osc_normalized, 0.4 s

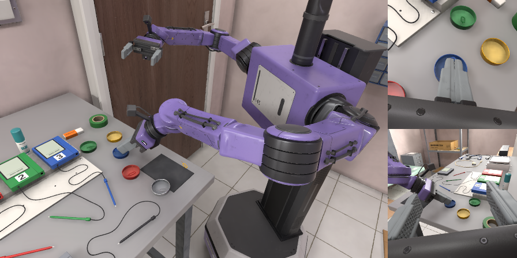R 507 -262 213, 49 87 -7, 87 -48 12, 94. L 605 -22 25, 70 -31 -64, -40 -92 0, 0. Camera 607 590 534, -28 -75 -59, -95 32 5

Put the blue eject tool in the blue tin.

[0.000, 0.000, 0.000, 0.000, 0.000, 0.000, -1.00, 0.000, 0.000, -0.005, 0.000, 0.000, 0.000, 0.68]
